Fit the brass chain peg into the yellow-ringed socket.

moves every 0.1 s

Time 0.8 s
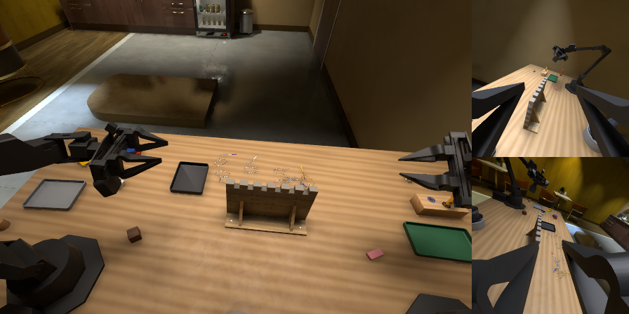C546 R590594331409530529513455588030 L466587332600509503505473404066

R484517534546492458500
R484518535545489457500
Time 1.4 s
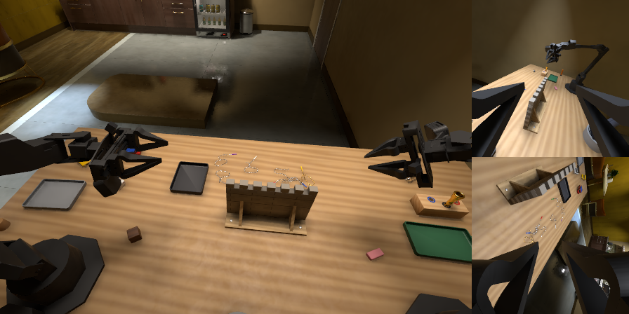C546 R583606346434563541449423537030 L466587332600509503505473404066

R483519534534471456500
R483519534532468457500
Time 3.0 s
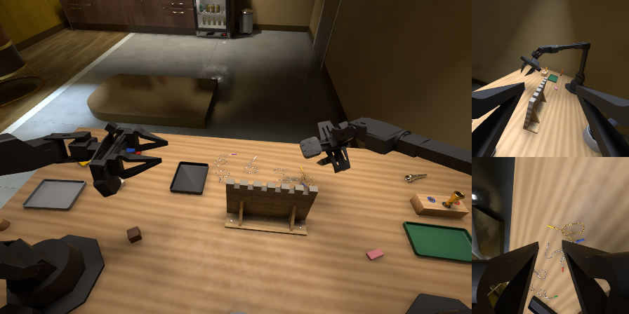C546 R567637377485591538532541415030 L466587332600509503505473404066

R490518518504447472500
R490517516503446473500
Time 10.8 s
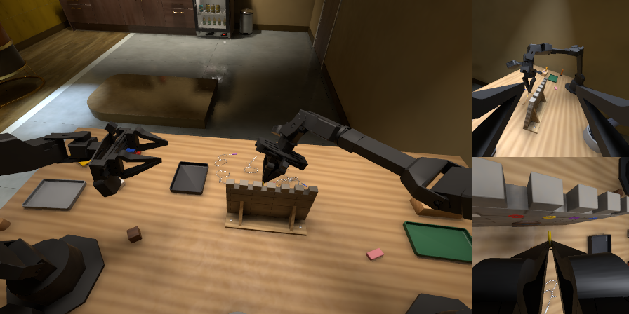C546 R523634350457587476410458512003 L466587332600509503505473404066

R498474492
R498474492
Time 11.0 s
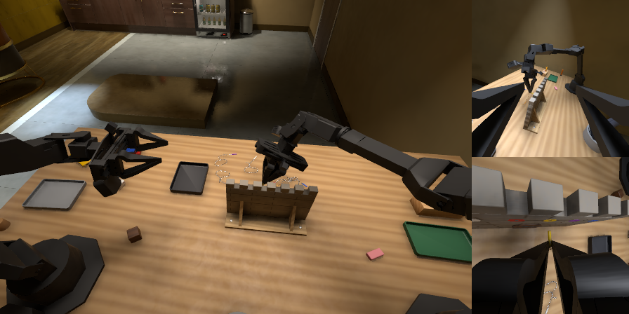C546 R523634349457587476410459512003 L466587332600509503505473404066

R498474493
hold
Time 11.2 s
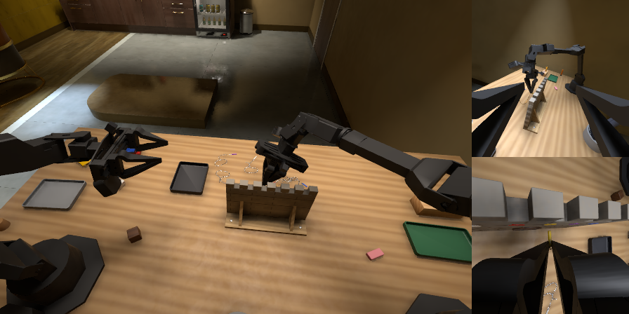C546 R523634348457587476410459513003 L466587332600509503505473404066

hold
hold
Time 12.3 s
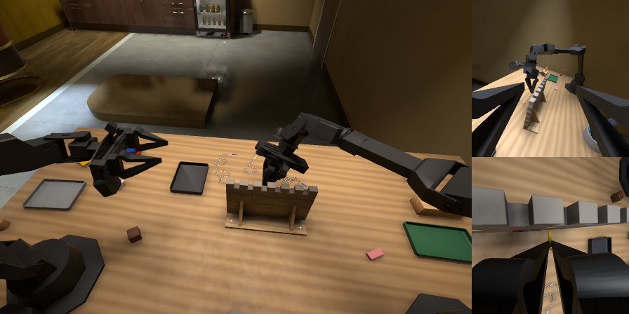C546 R523634347457587477410459513003 L466587332600509503505473404066

R497474497
hold
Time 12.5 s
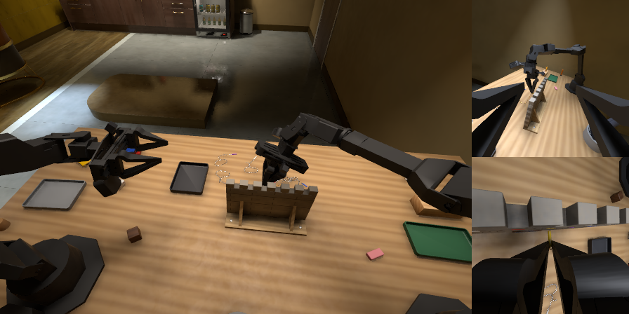C546 R522634347457587477410459513003 L466587332600509503505473404066

R498474497
R498474497
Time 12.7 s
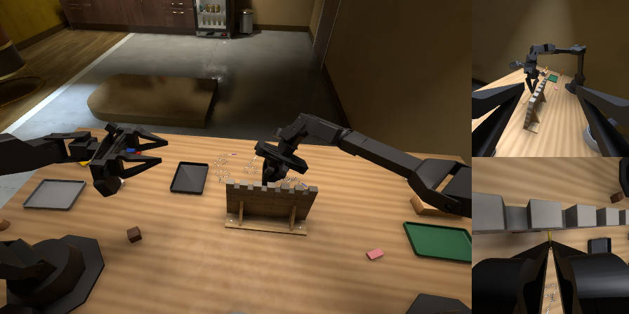C546 R522634347457587477410459513003 L466587332600509503505473404066

R498474496
R498475495
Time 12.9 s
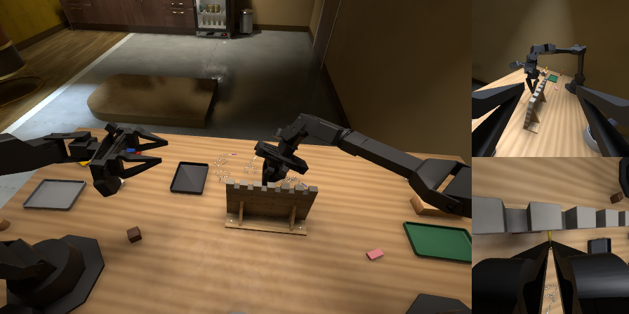C546 R522634346457587477410459513003 L466587332600509503505473404066

R498475496 L500496500
hold
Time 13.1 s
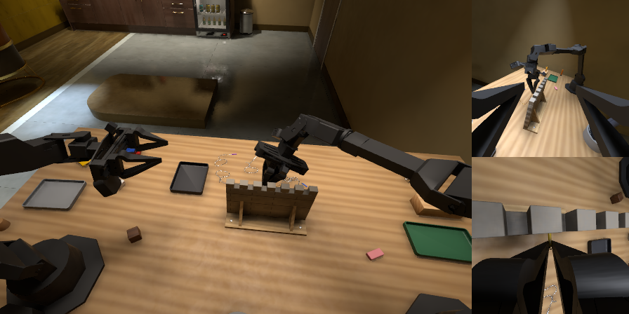C546 R522634346457587477410459513003 L466587332600509503505473404066

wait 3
R497475496504499503500
R497475494
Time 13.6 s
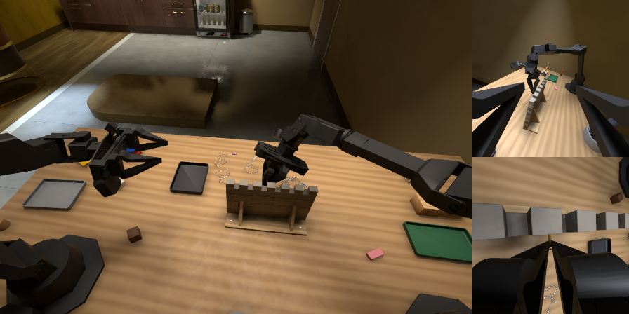C546 R522634346457587477410459513003 L466587332600509503505473404066

R496475492503498503500
R496476490
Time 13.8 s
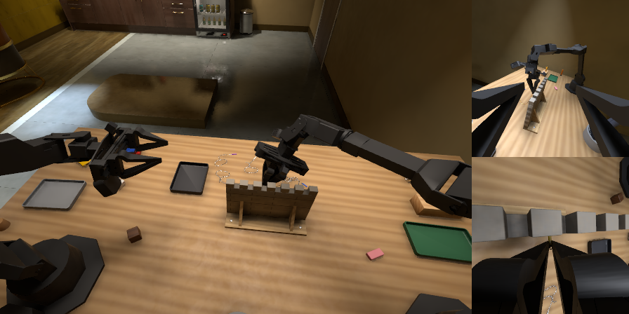C546 R522634345457587477410459512003 L466587332600509503505473404066

R495476487
R494476486
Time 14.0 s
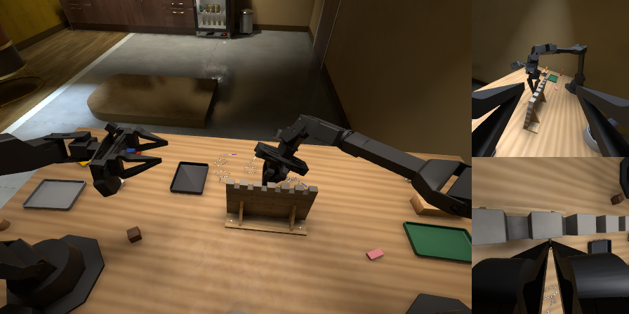C546 R522634345457587477410459512003 L466587332600509503505473404066

R494476487
R494477489502498504500
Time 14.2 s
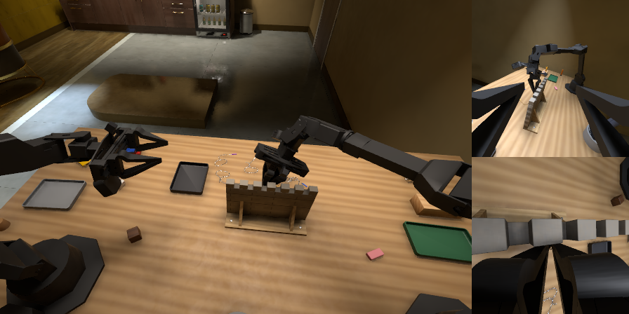C546 R522634344457587477410459512003 L466587332600509503505473404066

hold
hold
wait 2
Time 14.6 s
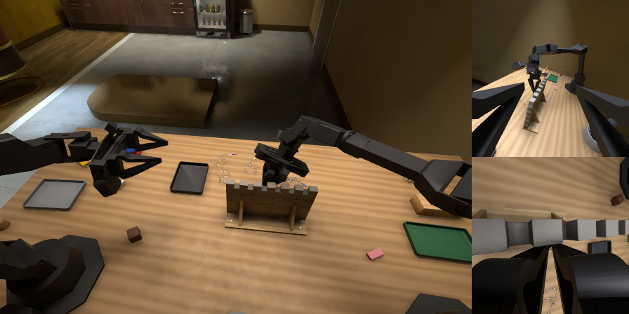C546 R522634344457587477410459512003 L466587332600509503505473404066

R497479495503499503516
R499480500504500503500
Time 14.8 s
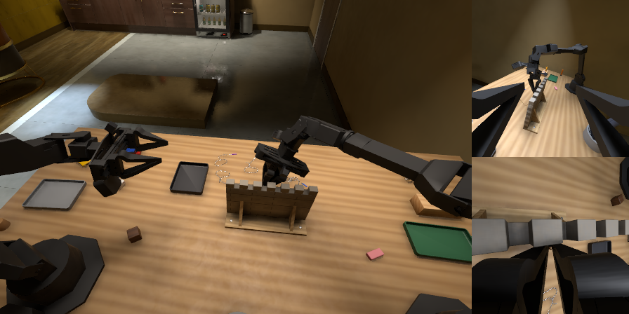C546 R522634343457587477410459512008 L466587332600509503505473404066

R501481502
R500480502
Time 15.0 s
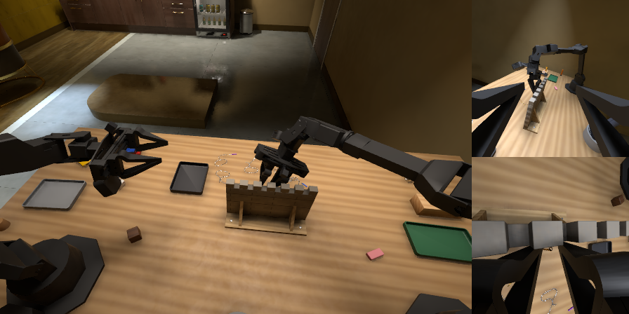C546 R522634343457587477410459512019 L466587332600509503505473404066

hold
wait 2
R503482506503500502500
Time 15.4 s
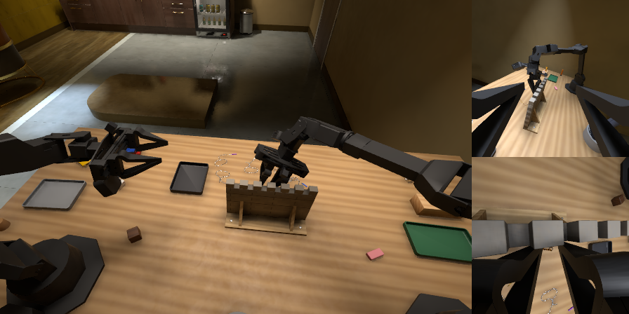C546 R522634344457587477410459512019 L466587332600509503505473404066

R506483511502500501500
R509477519501500501500
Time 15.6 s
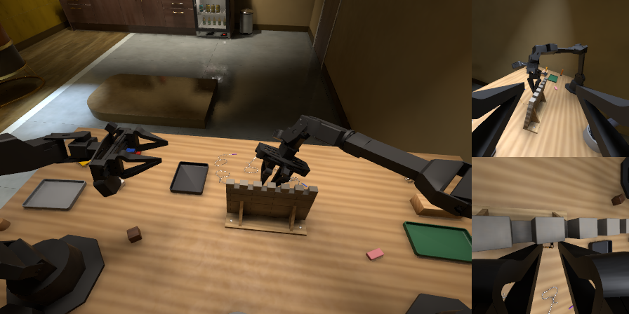C546 R523633345458588477409459512019 L466587332600509503505473404066

R511471526
R514470534
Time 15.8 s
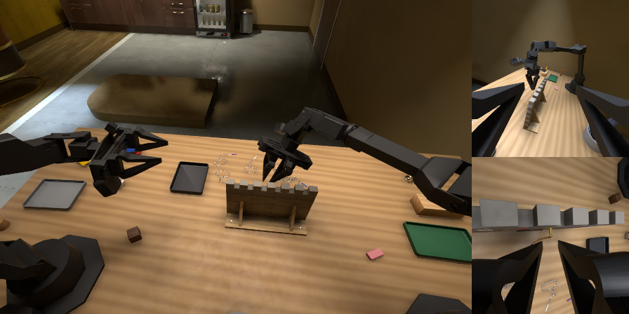C546 R525629348458588477409459512019 L466587332600509503505473404066

R515470538
R514473539
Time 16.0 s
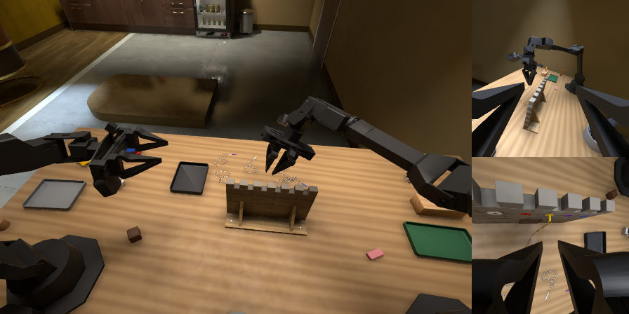C546 R527625354457587477410459512019 L466587332600509503505473404066

R511478535
R508483526
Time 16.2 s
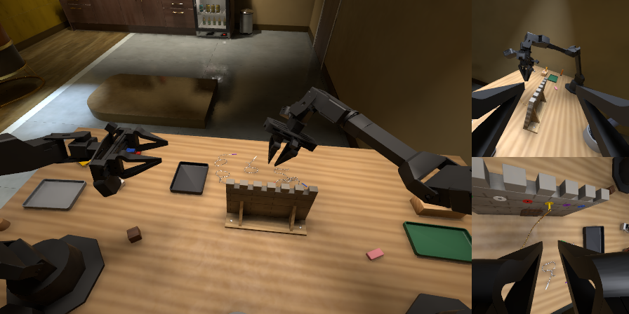C546 R528623358457587477410459512019 L466587332600509503505473404066

R505487518
hold
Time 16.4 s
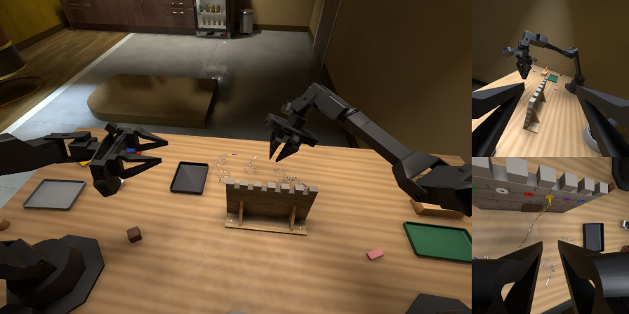C546 R529622361458588477409459512019 L466587332600509503505473404066

hold
hold
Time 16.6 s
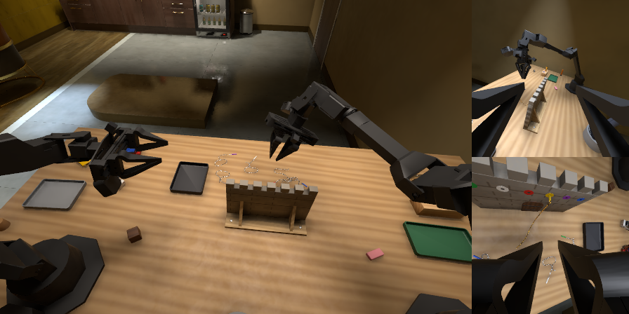C546 R530622362458588477409460512019 L466587332600509503505473404066

hold
hold
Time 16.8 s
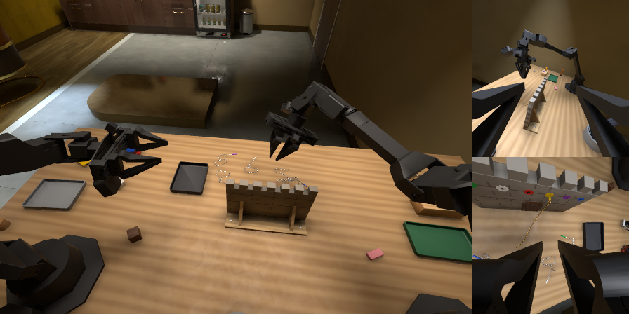C546 R530622362458588477409460512019 L466587332600509503505473404066

hold
hold
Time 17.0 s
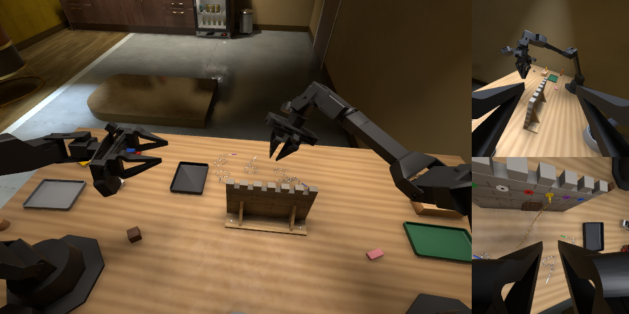C546 R530622362458588477409460512019 L466587332600509503505473404066

hold
hold
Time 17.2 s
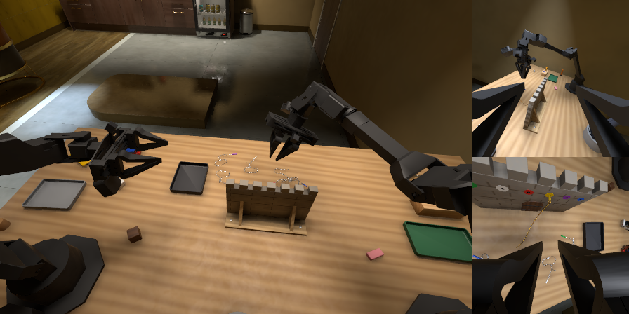C546 R530622362458588477409460512019 L466587332600509503505473404066

hold
hold
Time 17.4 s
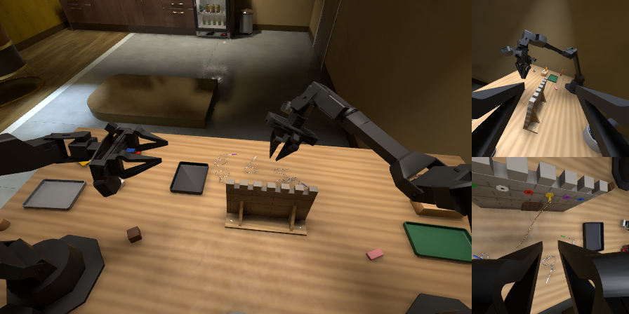C546 R530622362458588477409460512019 L466587332600509503505473404066

done
